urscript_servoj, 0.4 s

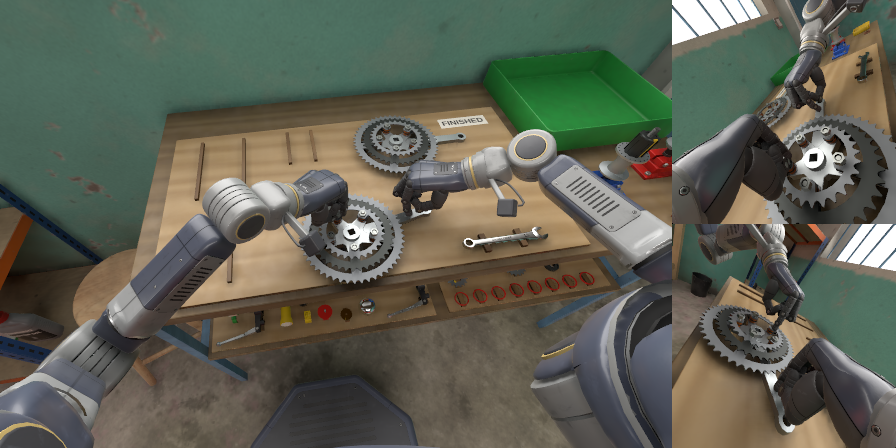R joints 74 67 -93 90 120 -61 -65, 454 -206 30, 4 34 -94, 37 87 33, 0, tips 21 44 81, 20 35 117, 6 44 74, -10 40 66, -23 39 60. L joints 30 39 -72 107 38 -58 10, 449 -72 52, 14 -31 -94, -62 72 -33, 0, tips 21 -45 80, 17 -51 126, 6 -44 74, -10 -40 67, -22 -39 60. Torso joints 508. Base. Camera 100 -12 537, 55 -8 -83, -15 -99 0
servoj([1.2964, 1.1707, -1.6200, 1.5633, 2.0870, -1.0563, -1.1417]) # right
rq_move(255) # right
set_thumb([0.021, 0.044, 0.081]) # right
set_index([0.020, 0.035, 0.117]) # right
set_middle([0.006, 0.044, 0.074]) # right
set_ring([-0.010, 0.040, 0.066]) # right
set_little([-0.023, 0.039, 0.060]) # right
servoj([0.5159, 0.6811, -1.2647, 1.8678, 0.6597, -1.0064, 0.1723]) # left
rq_move(255) # left
set_thumb([0.021, -0.045, 0.080]) # left
set_index([0.017, -0.051, 0.126]) # left
set_middle([0.006, -0.044, 0.074]) # left
set_ring([-0.010, -0.040, 0.067]) # left
set_little([-0.022, -0.039, 0.060]) # left
set_torso([0.508])
set_base([0.000, 0.000, 0.0000])

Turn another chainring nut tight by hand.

servoj([1.2877, 1.1527, -1.6271, 1.5404, 2.0781, -1.0489, -1.1658]) # right
set_index([0.014, 0.053, 0.125]) # right
set_middle([0.006, 0.044, 0.075]) # right
set_little([-0.022, 0.039, 0.060]) # right
servoj([0.6056, 0.6668, -1.2786, 1.8907, 0.7203, -1.0153, 0.0993]) # left
set_thumb([0.021, -0.045, 0.081]) # left
set_index([0.016, -0.050, 0.125]) # left
set_ring([-0.010, -0.040, 0.066]) # left
set_little([-0.022, -0.038, 0.060]) # left
set_base([0.000, 0.000, -0.0001])
